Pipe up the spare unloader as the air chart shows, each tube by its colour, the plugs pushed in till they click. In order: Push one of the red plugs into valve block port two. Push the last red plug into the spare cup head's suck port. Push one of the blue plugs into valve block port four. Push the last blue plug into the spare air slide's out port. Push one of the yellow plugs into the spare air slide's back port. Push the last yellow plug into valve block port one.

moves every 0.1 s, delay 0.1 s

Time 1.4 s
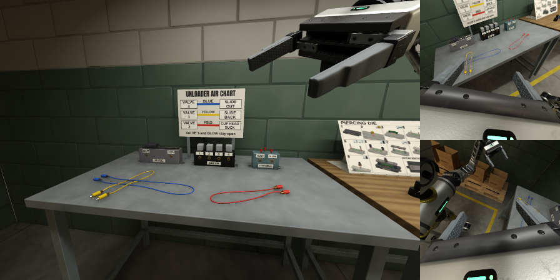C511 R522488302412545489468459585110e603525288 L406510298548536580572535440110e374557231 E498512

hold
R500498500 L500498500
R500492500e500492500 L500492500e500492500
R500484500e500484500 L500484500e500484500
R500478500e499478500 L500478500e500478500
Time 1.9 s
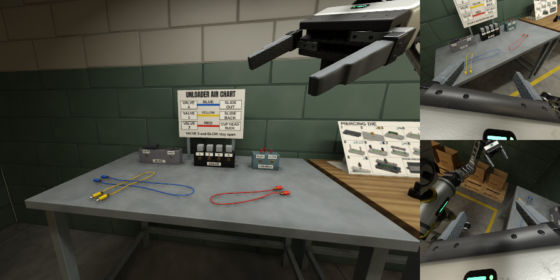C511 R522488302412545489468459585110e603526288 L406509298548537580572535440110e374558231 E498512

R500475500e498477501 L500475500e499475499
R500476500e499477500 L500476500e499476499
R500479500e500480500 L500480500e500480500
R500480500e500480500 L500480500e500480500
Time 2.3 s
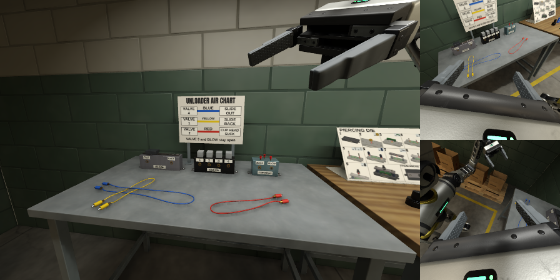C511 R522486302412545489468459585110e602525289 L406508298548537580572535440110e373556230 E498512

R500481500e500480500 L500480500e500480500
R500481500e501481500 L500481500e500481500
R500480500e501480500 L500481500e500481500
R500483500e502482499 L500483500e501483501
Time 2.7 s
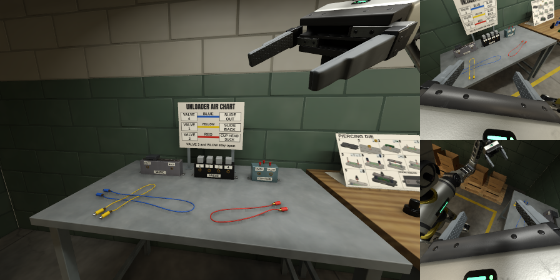C511 R522487302412545489468459585110e602525289 L406508298548537580572535440110e373557230 E498512

R500489500e503487499 L500488500e501489502
hold
hold
hold
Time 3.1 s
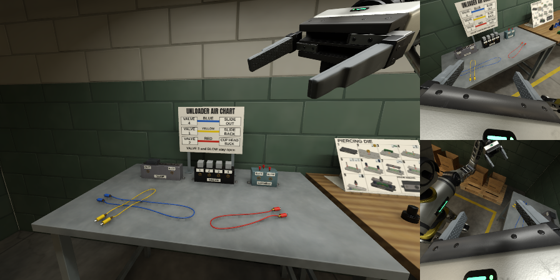C511 R522488302412545489468459585110e603525288 L406510298548536580572535440110e374557231 E498512

hold
hold
B501500499
B507500495
B517500488
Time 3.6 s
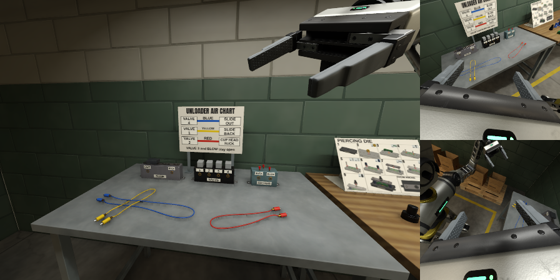C511 R522488302412545489468459585110e603525289 L406509298548536580572535440110e374557230 E498512

B529499480
B539499473
B547499467
B553498463
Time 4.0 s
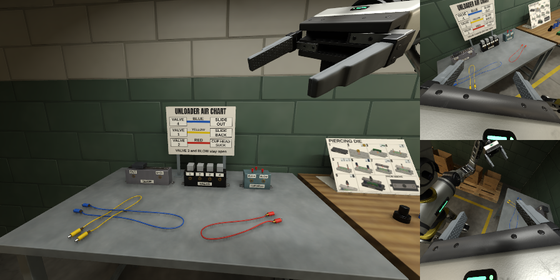C511 R522488302412545489468458585110e602525287 L406509298548536580572535440110e374557227 E498512

R501500500 B559498459
L501500501 B563498456
B564497454
L501500501 B564497454
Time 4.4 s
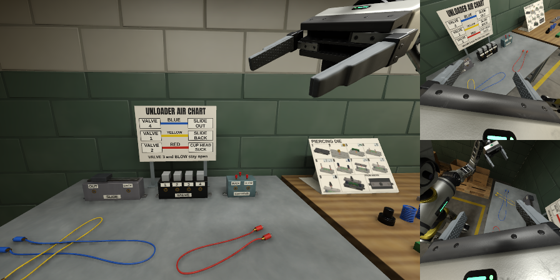C511 R523488301412545489469459585110e603525288 L406509298548536580572535440110e374557231 E498512

B563497455
B559498458
B554498462
B547498467
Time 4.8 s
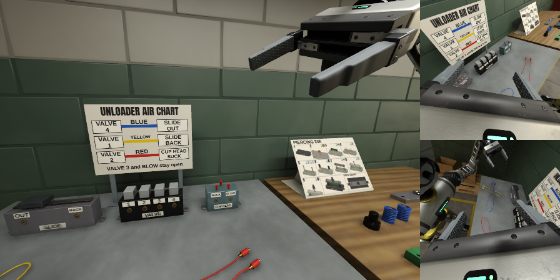C511 R523488301412545489468459585110e603525286 L407510298548537579572535440110e374557225 E498512

B538499473
B529500479
R499499498 L499499497 B519500486
B508500494
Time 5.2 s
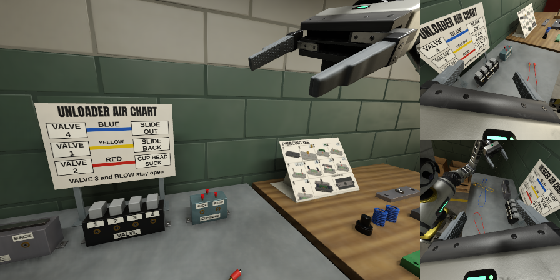C511 R523488301412545489468459585110e603525288 L407509298548537579572535440110e374557229 E498512

hold
R499499498
L499500499
hold
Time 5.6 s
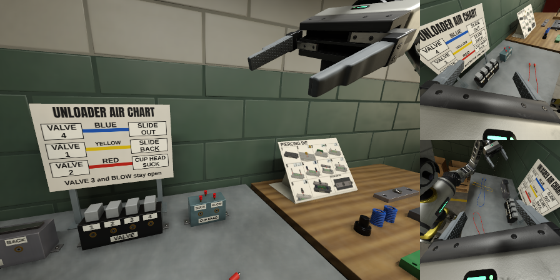C511 R522488301412545489468458585110e603525289 L407509298548536580572535440110e374557231 E498512

hold
L500500500
hold
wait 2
E501501
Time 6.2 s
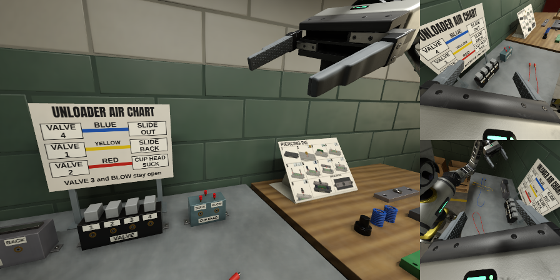C511 R522488302412545489468459585110e603525288 L406509298548536580572535440110e374557231 E498512

E514511
E542531
E575556
E601575
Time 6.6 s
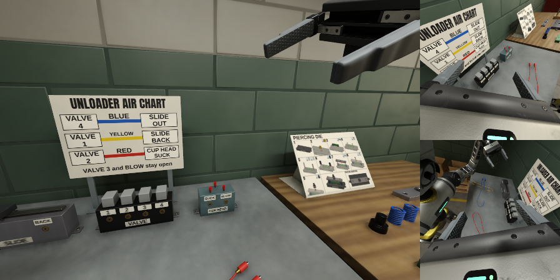C515 R530486299411545498477459588110e609523278 L414508307556536574566535433110e375556244 E504516

E611583
E602575
E574554
hold
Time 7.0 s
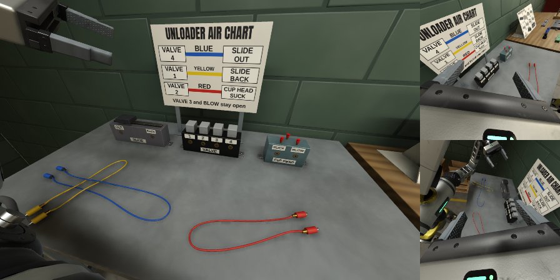C535 R559479281419545538519459589110e620515227 L459500340583537542529535411110e395548300 E530535

hold
hold
hold
hold
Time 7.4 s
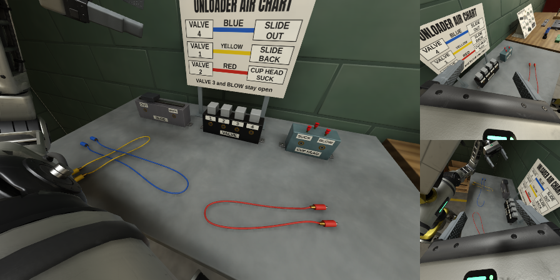C539 R564477276423545546527459587110e620514216 L470499344587537533521535409110e403546311 E535539

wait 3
L502500499500501499500
L504499499499502498500
L507499498497502498500
L510499496496503497500
L513498495496505495500e504503504
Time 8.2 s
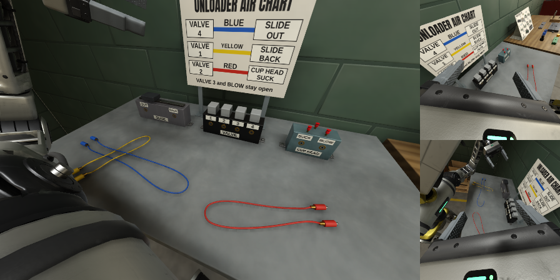C539 R564477276423545546527459587110e620514216 L471498343588535531519533407110e403546311 E535539

L516498494495506494500e506504505
L518497493493507493500e505502504
L519496491492508492500e505502504
L521495489491509491500e504503504
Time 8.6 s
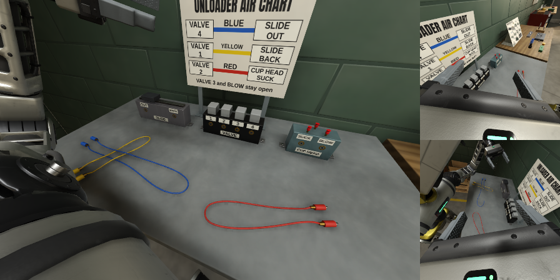C539 R564477276423545546527459587110e620514216 L478498341593529520513523404110e404548312 E535539

L523494488489509491500e505502505
L523492488487510491500e506502506
L524491486485511490500e507503506
L524490486483511489500e509504507
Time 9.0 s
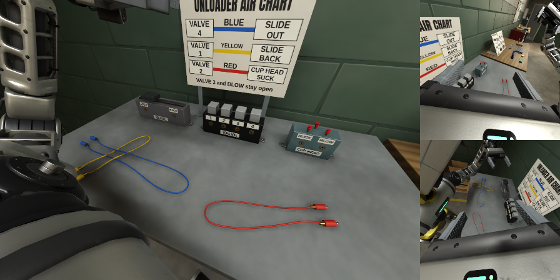C539 R564477276423545546527459587110e619514216 L488494336598518502501506400110e407548315 E535539

L524488486481512489500e510504508
L524488486480512490500
L524487487478512490500
L524486488475512491500e510501508
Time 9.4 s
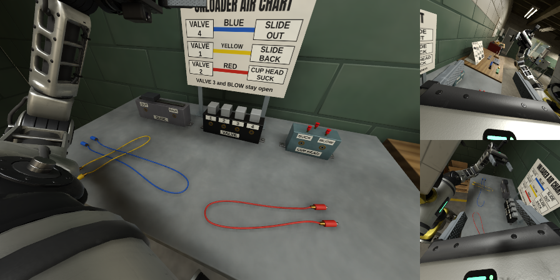C539 R564477276423545546527459587110e620514216 L499489329598500482482478404110e410549318 E535539

L524486490473512492500e510500508
L523487493472512493500e511500508
L524489497470512495500e513501509
L526491500469511497500e512498509
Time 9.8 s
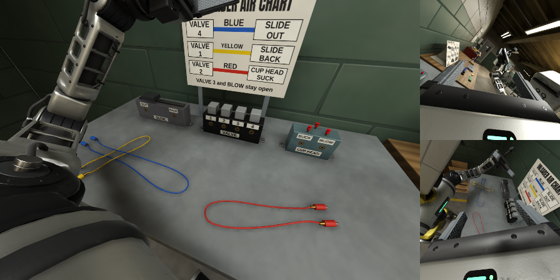C539 R564477276424546546527459587110e620514216 L510483325592478468461446425110e415549322 E535539

L528494503468510498500e510496508
L530498506467509500500e511496508
L532503509466508503500e511495508
L534509511465507505500e512494508
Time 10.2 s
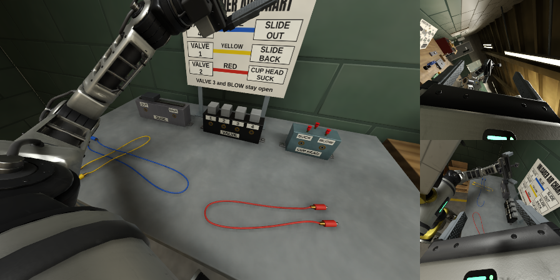C539 R564477276423545546527459587110e620514216 L521481326587461469451422461110e421547326 E535539

L536516512466505507500e513493508
L537523513466503510500e511492507
L537530514466502512500e512490507
L537537514467501513500
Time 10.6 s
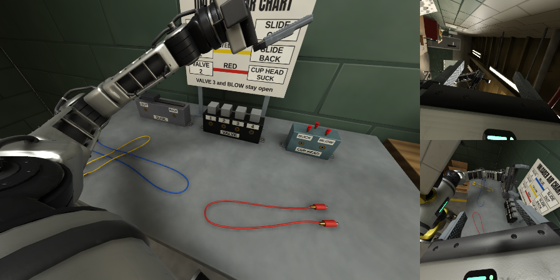C539 R564477276423546546527459587110e619514216 L539487332589456486459411518110e427545329 E535539

L538543514464499515500
L539546513458497516500
L538548507457495517500e526491509
L534552501459494519500e526492509
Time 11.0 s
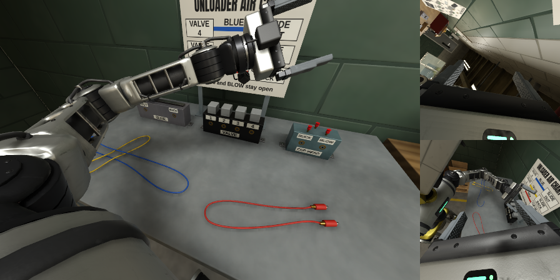C539 R564477276423546546527459587110e619514216 L556505338596474507476429566110e434540333 E535539

L528558494462493521500e528490507
L521562489466492523500e527489506
L514560483470491524500e528487505
L507556479473491524500e527490504
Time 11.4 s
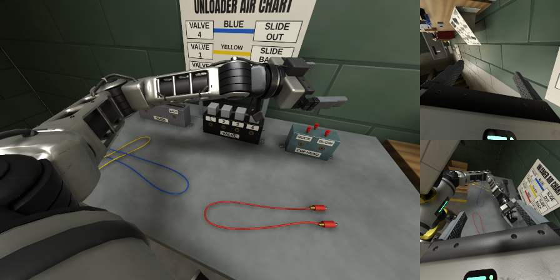C539 R564477276423545546527458587110e620514216 L569531336597514522483472594110e446537336 E535539

L502547475477492522500e528492502
L497542471481492522500
L493537470484493522500
L489533471486493521500
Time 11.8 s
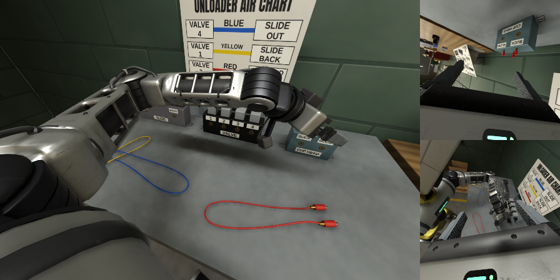C539 R564477276423545546527459587110e620514216 L570553325582554521475500597110e458534338 E535539

L485529473489494520500
L483525474492495519500
L483520477494495518500
L483516480495496517500
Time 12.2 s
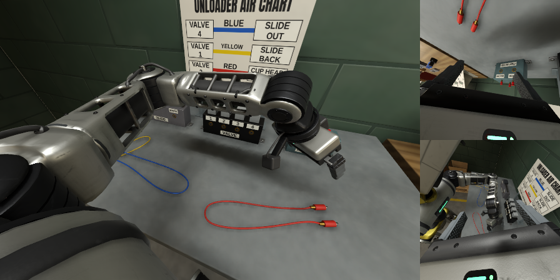C539 R564477276423545546527459587110e620514216 L564567312559579516464508593110e468532337 E535539

L483513483496497515500
L484510486498497512500
L486508489499498510500
L489506492499499509500
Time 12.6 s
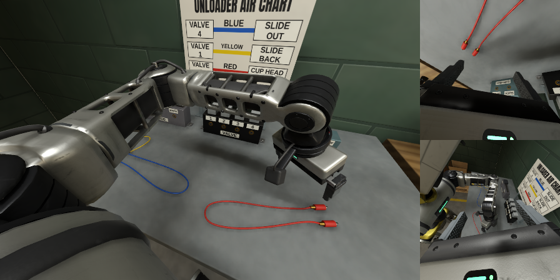C539 R564477276423545546527459587110e620514216 L556573304539591514457504590110e475530336 E535539

L492504494499499506500
L495502496500499504500
hold
hold
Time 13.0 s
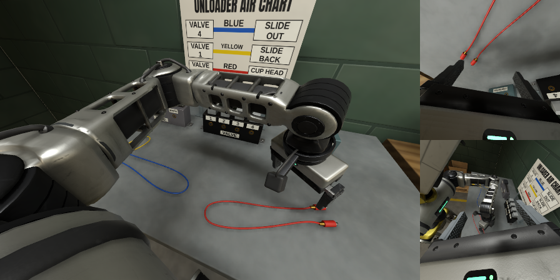C539 R564477276423545546527459587110e620514216 L552575301529595514456500590110e478529335 E535539

L500500500
hold
L500500500500500500460
L504503499500503500460
L510506498500508500460
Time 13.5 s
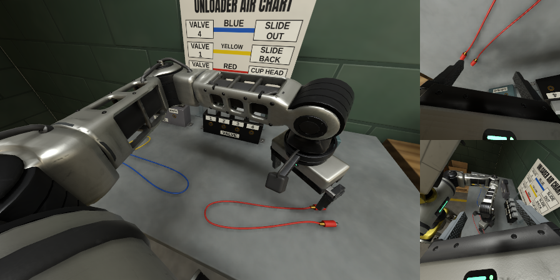C539 R564477276423545546527459587110e620514216 L552575301529595514456500590110e478529335 E535539

L519512496500515500460
L529517494500522500460
L530517493500523500487
L523514495500518499500
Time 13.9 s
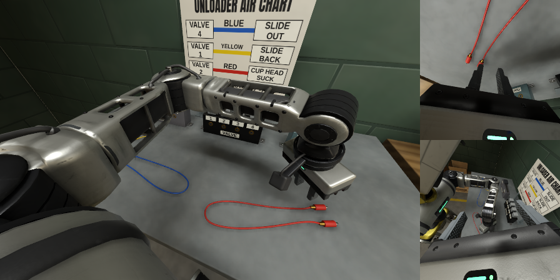C539 R564477276424546546527459587110e620514216 L561580299531595507477500597030e483532334 E535539

L515509497500512499500
L509505498500507500500
L505503498500504500500
L502502499
